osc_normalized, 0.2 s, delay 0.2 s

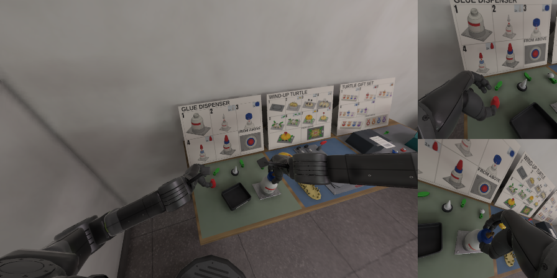R 453 -154 107, -1 0 -100, 100 2 -1, 29, tips 15 25 124, 24 70 125, 6 69 124, -10 42 56, -22 42 51. L 414 99 65, 29 -50 -81, -86 -51 0, 39, tips 15 -20 124, 24 -74 126, 6 -73 125, -10 -41 66, -22 -39 60. Base. Camera 106 18 581, 72 17 -67, 22 -98 -1

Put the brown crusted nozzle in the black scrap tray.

[0.001, 0.002, 0.014, 0.005, -0.005, 0.238, 0.69, 0.000, 0.000, 0.000, 0.000, 0.000, 0.000, 0.000, 0.000, 0.000, 0.000, 0.000, 0.000, 0.000, 0.000, 0.000, 0.001, 0.002, -0.001, 0.000, 0.000, 0.000, 0.19, 0.000, 0.000, 0.000, 0.000, 0.000, 0.000, 0.000, 0.000, 0.000, 0.000, 0.000, 0.000, 0.000, 0.000, 0.000, 0.000, 0.000, 0.000]
